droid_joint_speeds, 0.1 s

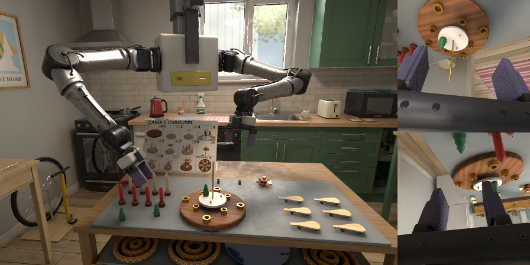R joints 88 57 -140 106 82 -9 -15, 436 -290 1018, 25 48 -84, -89 46 0, 48. L joints 71 36 -95 114 64 -69 20, 441 81 1113, 11 -20 -97, 88 47 0, 90. Torso joints 590. Base. Camera 1216 -350 1360, -92 31 -23, 33 95 -1

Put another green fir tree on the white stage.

[-0.44, 0.30, 0.61, -0.24, 1.64, -0.42, -2.17, 0.49, 0.00, 0.01, 0.00, 0.01, 0.00, 0.00, 0.00, 0.04, 0.000, 0.000, 0.000, 0.00]
